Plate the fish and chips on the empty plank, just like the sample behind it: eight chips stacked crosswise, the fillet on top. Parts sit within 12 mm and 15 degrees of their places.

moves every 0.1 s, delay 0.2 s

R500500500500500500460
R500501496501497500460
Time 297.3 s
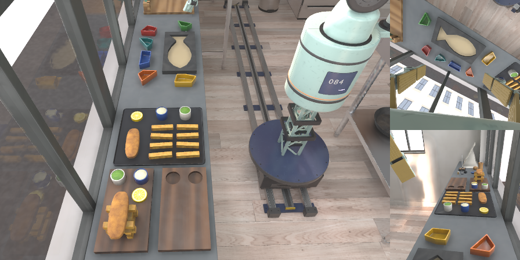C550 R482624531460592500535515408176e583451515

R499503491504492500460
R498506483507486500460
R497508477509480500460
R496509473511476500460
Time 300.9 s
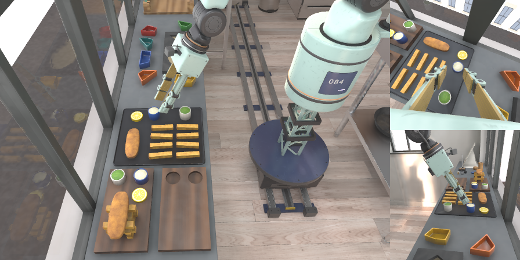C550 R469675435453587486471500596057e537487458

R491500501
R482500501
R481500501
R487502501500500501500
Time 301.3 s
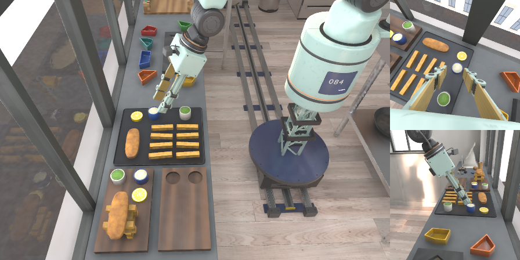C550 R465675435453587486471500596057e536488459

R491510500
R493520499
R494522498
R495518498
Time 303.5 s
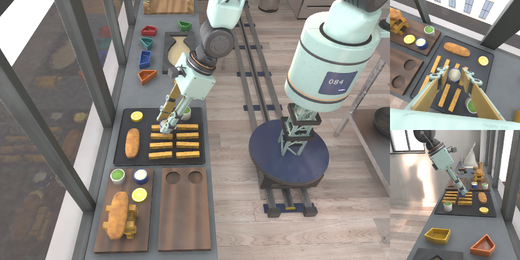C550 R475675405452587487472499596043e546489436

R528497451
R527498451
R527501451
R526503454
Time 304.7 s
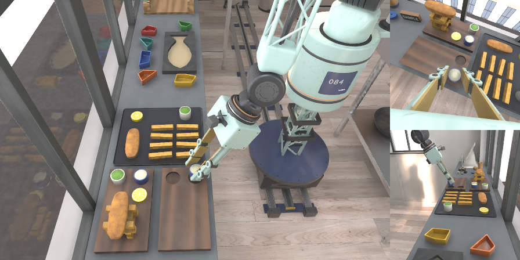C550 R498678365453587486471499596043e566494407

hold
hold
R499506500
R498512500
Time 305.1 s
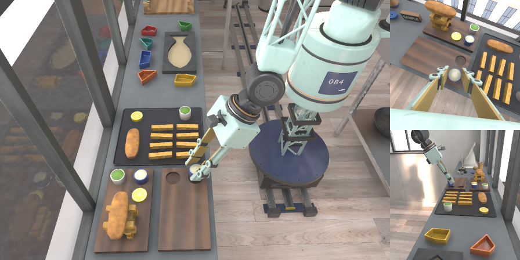C550 R498678365453587486471500596043e565494408

R498513500
R500509500
R500506500
R500505500
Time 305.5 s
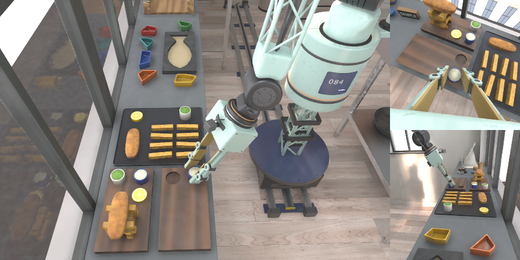C550 R497683365453587486471500596043e563497406

R500503500
R501502500500500500514
R500501500
hold
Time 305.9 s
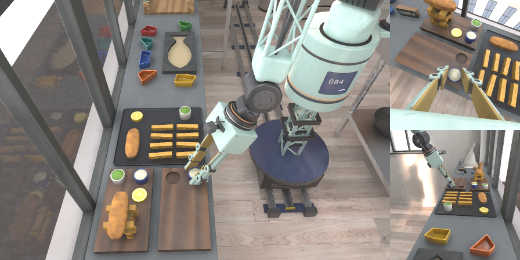C550 R497684365453587486471500596043e562498405

hold
hold
hold
R503491501499499501500
R505481504499497501500
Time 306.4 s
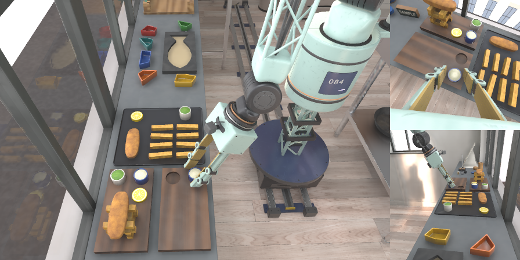C550 R497684365453587486471500596057e562499405

R506472516499494502500
R504470529500491502500
R500478542500490501500
R495489551500491499500
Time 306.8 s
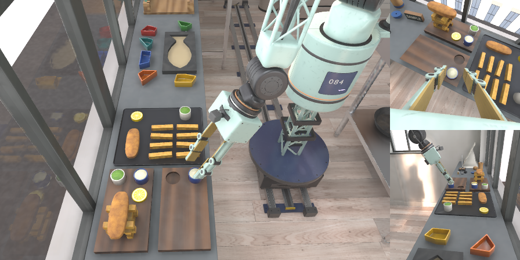C550 R499676369451586482465500594057e565492410

R491498554500491498500
R491500555501490498500
R491501555501489498500
R491502555502489498500
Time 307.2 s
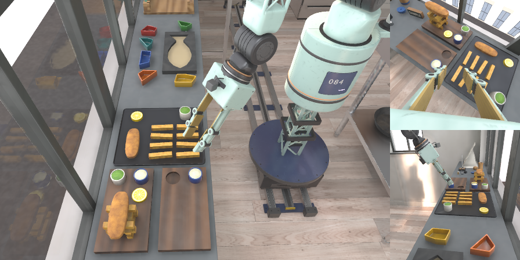C550 R498671391455586475451500587057e559484427

R491501554501488499500
R492501552501488499500
R491504550501487499500
R493506548501487499500
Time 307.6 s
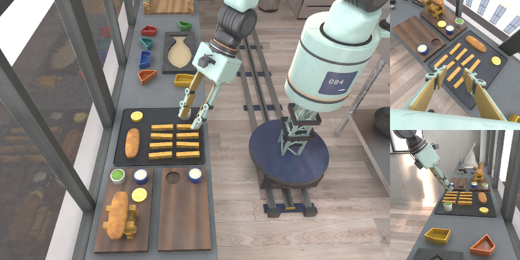C550 R493671417462586467435500576057e545482454

R494507540501489500500
R495508529501492500500
R497507518501496499500
R498505511501498499500
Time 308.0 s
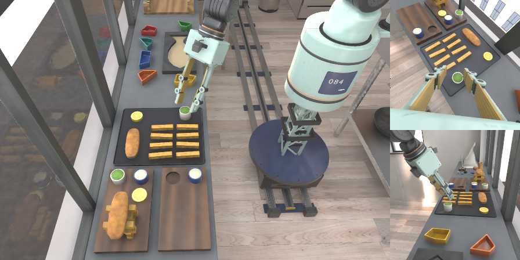C550 R491674435468587461423500563057e536484472

R499502504
hold
hold
hold
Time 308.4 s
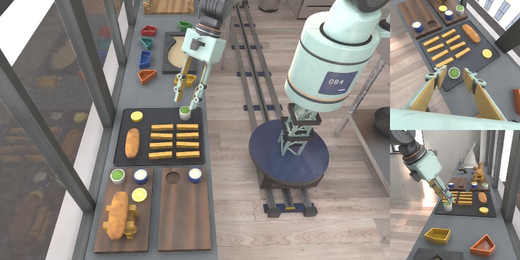C550 R490675438470587461421500562057e534485475

R498509497
R497519495
R496522494
R497518495
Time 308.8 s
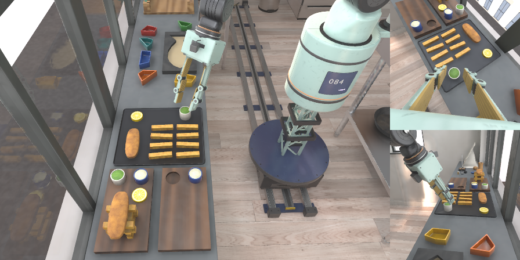C550 R489679436470587462422500562057e532489473

R498511497
R499506499500500500484
hold
R500501500
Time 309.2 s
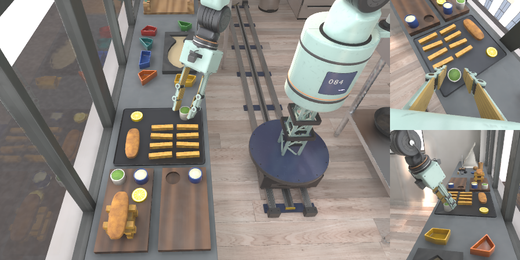C550 R488685435470587461422500562057e527494471

hold
hold
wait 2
R500492498
R500483494
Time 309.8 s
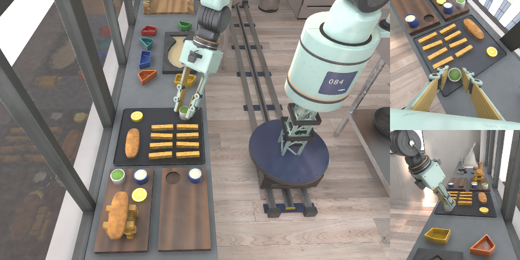C550 R488685435470587461422500562043e527494471

R498478480
R495481464
R494488453
R494493451
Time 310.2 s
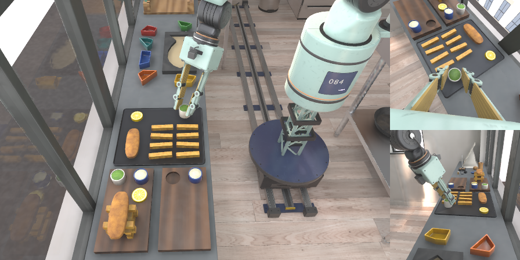C550 R488678429470587461422500562043e534488466

R493496450
R494497449
R495497449
R494498449499500501500
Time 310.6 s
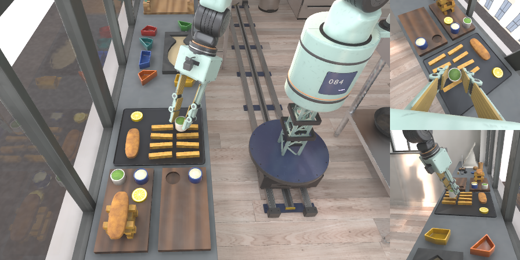C550 R485675408470588462422500562043e540488451

R493498450
R493498450
R494501451
R495504455
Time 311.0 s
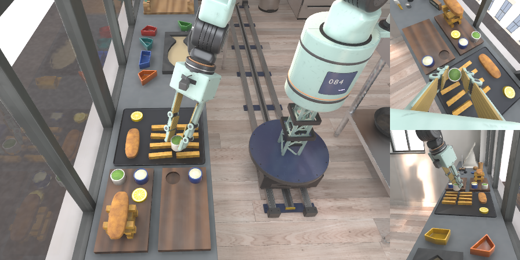C550 R482675385470588463422500562043e544491437

R496505465
R496505476
R498505487
R498504492
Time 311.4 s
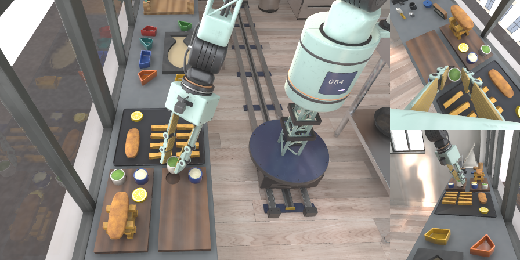C550 R480676368470588463422500562043e546495427

R499501497
hold
hold
hold
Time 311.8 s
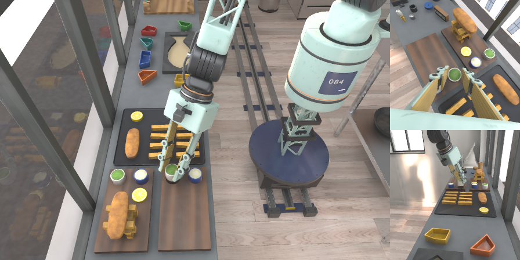C550 R480678364470587462422500562043e545497426

R500506500
R500511500
R500513500
R500510501
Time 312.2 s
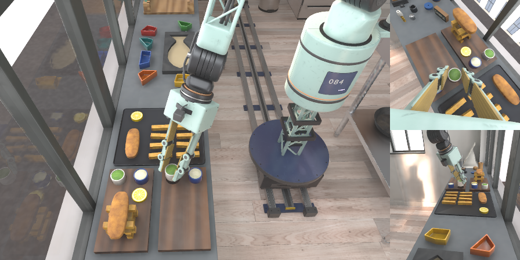C550 R480679365470587462422500562043e545497426

R500506500
R500504500
R501502500
R500502500500501500514
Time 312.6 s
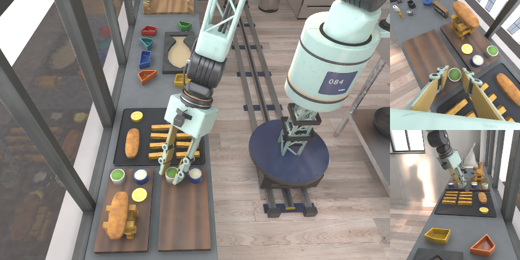C550 R479683365470587462422500562043e543501424

hold
hold
hold
hold
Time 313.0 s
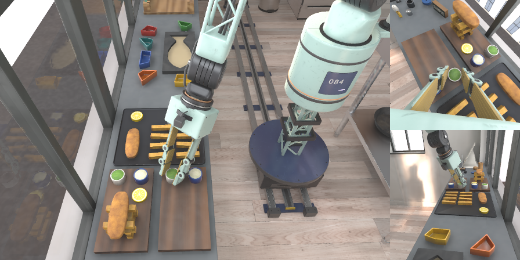C550 R480684365469587462422500563043e542501424

hold
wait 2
R502492502
R502483506
R499473517
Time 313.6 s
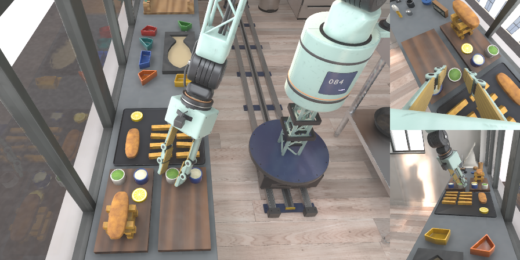C550 R480683365469587462422500563057e543500424

R494472527500501500500
R487481537500502500500
R480492543500502500500
R474502545
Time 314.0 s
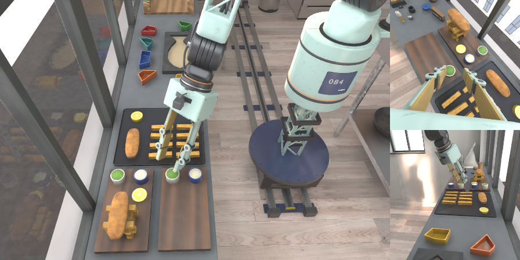C550 R477672376468587462423500564057e545491434

R474504546500502500500
R474505545
R474505545500502500500
R473505545500503500500
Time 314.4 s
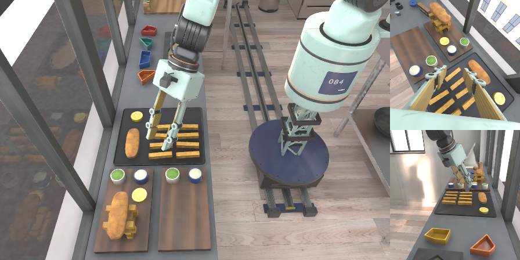C550 R468673393467587462424500565057e539492444

R473505545
R473505544501502501500
R473505544501503501500
R475507543500503501500
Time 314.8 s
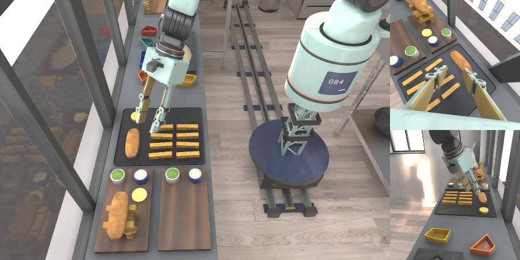C550 R455676415467586462426501567057e529495462

R477508540
R481508531501502501500
R487507521
R492506512
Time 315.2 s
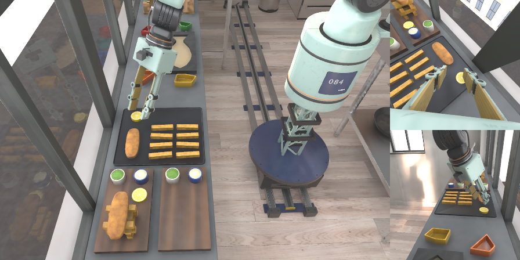C550 R446679431465586463428501569057e524498471

R495504507
R497502503
hold
hold
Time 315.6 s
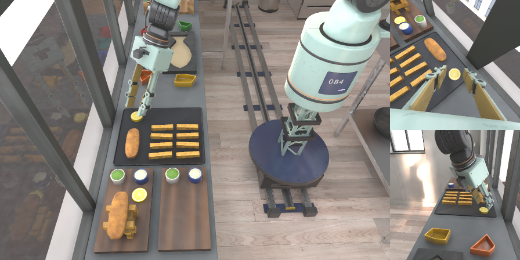C550 R443681436465586464428500570057e521501476

R500499500
R500501500
R499507498
R497513496
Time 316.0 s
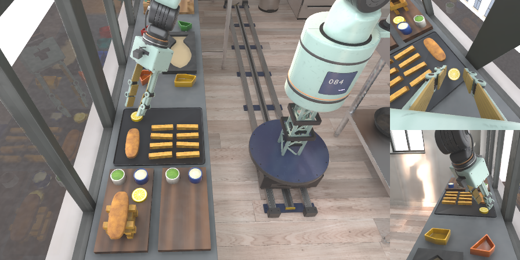C550 R443681436464586464429500570057e521501475

R496515496
R497513498
R498508499
R499504499499501500486
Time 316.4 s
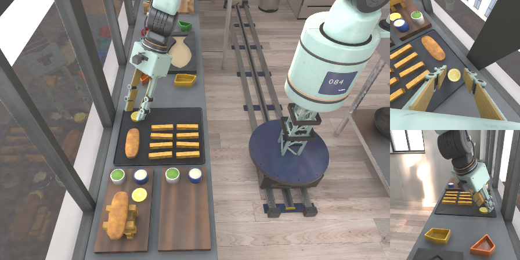C550 R442687435465586464429500570057e517505474

R500502499
R500502500500500500500
hold
R500500500
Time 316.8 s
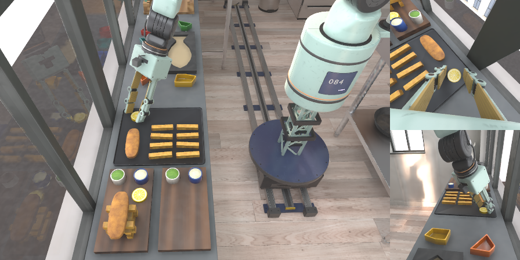C550 R441688434464586464429500570047e516507474

hold
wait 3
R501490498
R504480494
R514475480
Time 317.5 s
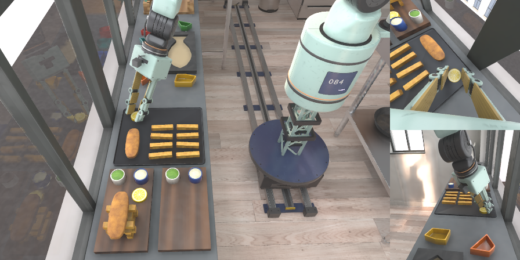C550 R441688434465586464429500570044e517506474

R523479466
R529486456
R531490454
R531494453
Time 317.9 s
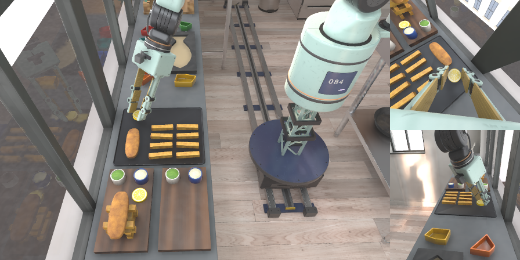C550 R447679426464586464429500570044e524499469

R532494454
R532494454
R532495454
R531494453
